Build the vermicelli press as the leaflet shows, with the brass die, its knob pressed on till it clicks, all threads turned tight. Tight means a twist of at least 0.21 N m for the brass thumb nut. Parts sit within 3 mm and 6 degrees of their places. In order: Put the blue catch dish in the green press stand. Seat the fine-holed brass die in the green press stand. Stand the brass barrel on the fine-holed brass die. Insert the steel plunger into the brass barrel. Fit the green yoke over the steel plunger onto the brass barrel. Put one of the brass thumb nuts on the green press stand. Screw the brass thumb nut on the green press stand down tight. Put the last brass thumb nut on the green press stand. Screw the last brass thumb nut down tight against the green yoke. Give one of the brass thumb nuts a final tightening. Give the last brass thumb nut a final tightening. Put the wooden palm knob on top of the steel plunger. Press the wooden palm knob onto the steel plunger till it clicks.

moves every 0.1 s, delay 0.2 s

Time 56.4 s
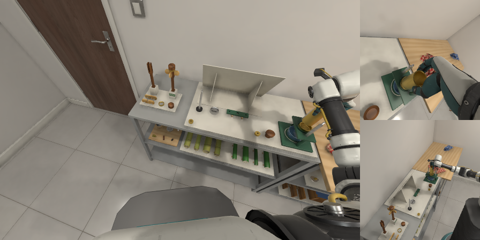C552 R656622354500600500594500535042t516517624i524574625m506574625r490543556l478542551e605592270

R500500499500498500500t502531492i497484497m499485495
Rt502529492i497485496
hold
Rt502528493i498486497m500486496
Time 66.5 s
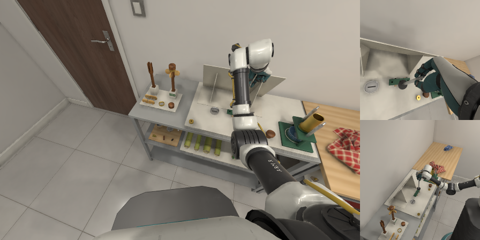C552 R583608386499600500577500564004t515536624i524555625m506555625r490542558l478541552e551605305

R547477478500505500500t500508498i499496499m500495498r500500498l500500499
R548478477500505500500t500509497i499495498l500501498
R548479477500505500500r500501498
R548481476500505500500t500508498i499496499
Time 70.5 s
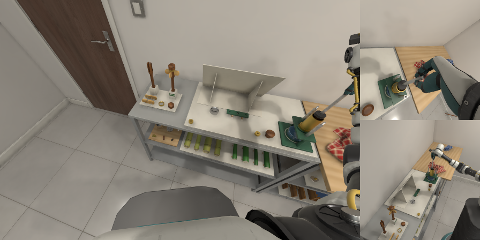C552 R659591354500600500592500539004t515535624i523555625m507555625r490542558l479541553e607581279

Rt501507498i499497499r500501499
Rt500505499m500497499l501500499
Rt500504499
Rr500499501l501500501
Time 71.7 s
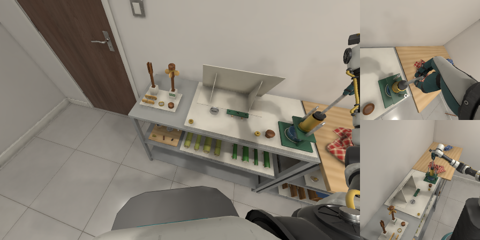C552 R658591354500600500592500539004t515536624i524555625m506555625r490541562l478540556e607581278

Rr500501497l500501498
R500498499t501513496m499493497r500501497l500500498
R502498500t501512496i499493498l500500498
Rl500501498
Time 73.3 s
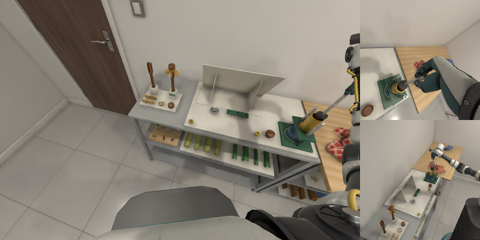C552 R659591354500600500592500539004t515536624i524555625m506555625r490542558l479541552e607581279

hold
Rt499504499
R498498498t500503499i499499500
Rt500502499m499498499r500499501l501499501
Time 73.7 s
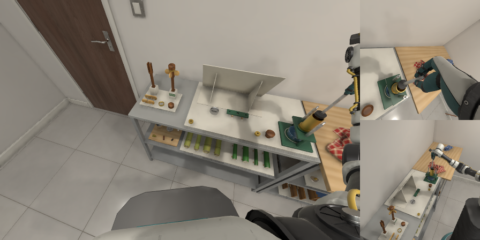C552 R659591354500600500592500539004t515536625i524555625m507555626r490542559l478541554e607581279

Rr500499502l501499502
R497498499t500502499r500499503
Rl500500502
R497498498t500504499l500500501
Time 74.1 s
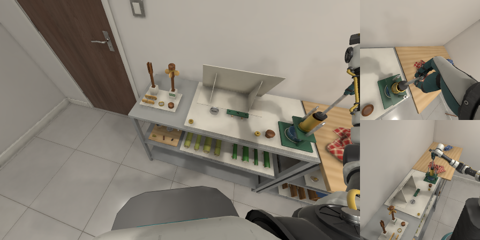C552 R659591354500600500592500539005t515535624i524556626m506555625r490541561l479540555e607581279

Rt500507498i499497499m500497499r500500499l500500499
R498497498t500508498i499496499r500501498l500500498
Rm500496498r500500497
R497497499t500506498r499500497l500501498
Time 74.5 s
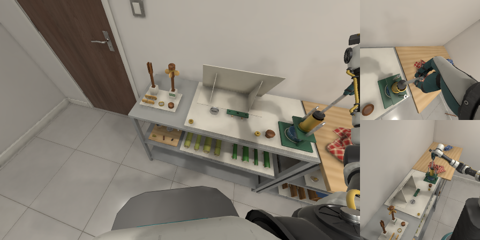C552 R659591354500600500592500539004t515536624i524555626m506555625r490541562l479540556e607581278

Rt500505499i500497499m500497499r499501498
Rt500503499m500498499
Rt500503499i500498499r500500501l501500501
Rt500502499i499499499r500499502l501499502
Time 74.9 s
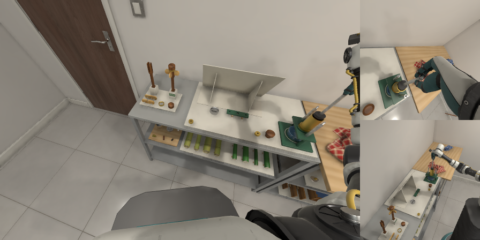C552 R658591354500600500592500539004t515536624i524555626m506555626r490542559l478541553e607581278

Rm500499499r500499503
Rt500504499l500499502
Rt501507498i500497499m500497499l500500501
Rt501511497i499495499m500495498r500501498l500501498
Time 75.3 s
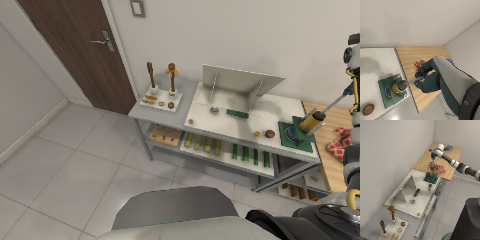C552 R658591354500600500592500539005t515535624i523555625m506555625r490541561l479540555e607581278

Rt501511496i499494498m500494497
Rt501510497r500501497
Rt501508498i499495498m500495498r500501497l500501498
Rt501507498m500496498l500501498
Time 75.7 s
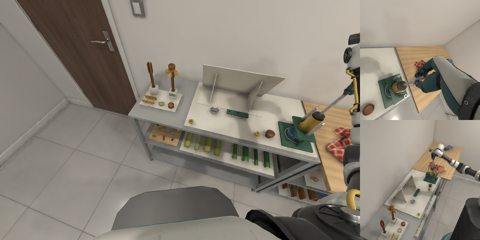C552 R658591354500600500592500539003t515537624i524555626m506555625r490542560l478541554e607581278

Ri499496499r500501498
Rt501506498i499497499m500497498
Rt500505499m500497499r500500501l501499500
Rt500504499i499498499m499498499l501499501
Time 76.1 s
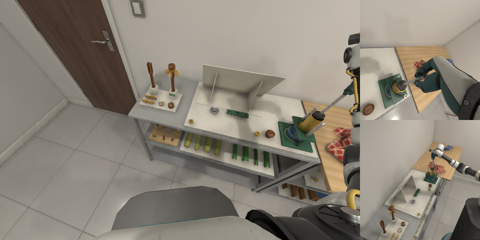C552 R658591354500600500592500539004t515536624i524555626m507555625r490543557l478542552e607581278

Rr500499502l501499502
Rt500504499r500499502
Rm500498499r500499502l500499502
hold
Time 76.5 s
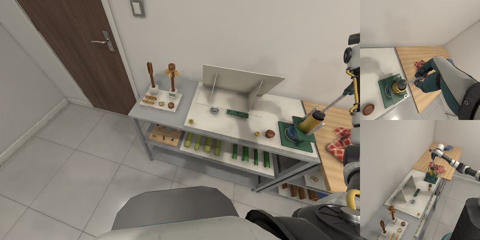C552 R658591354500600500592500539005t515536624i524555626m506555625r490542559l479541553e607581278

Rr500500501
hold
R498498498
R498499498
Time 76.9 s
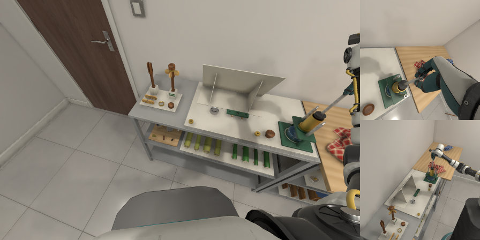C552 R658591354500600500592500539005t515535624i524555626m506555625r490541560l478540555e607581278

hold
hold
R499498498
hold
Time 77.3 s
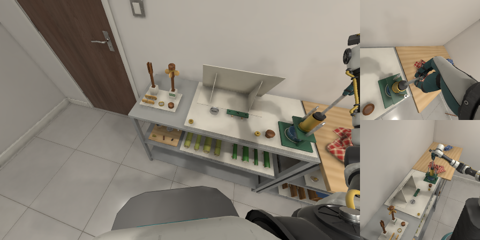C552 R658591354500600500592500539005t515535624i524555626m506555625r490541561l478540555e607581278

hold
hold
R499499499
hold
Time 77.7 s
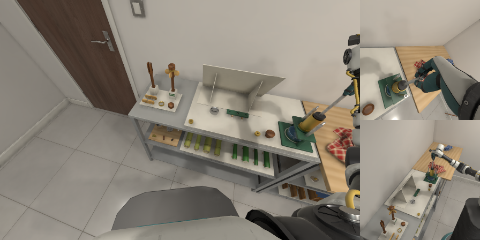C552 R658591354500600500592500539005t515535624i524555626m506555625r490541561l478540555e608581277

hold
hold
R498499499
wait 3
R499499499
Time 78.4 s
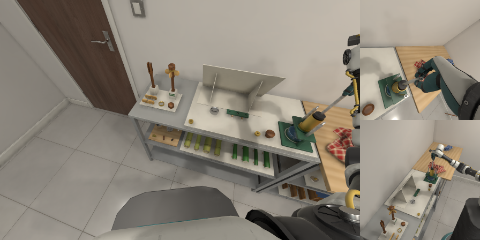C552 R658592354500600500592500539005t515535624i524555625m506555625r490541561l478540555e608581277

R500499499
R500499500
R500499501
R500499501
hold
R500498499t501505498
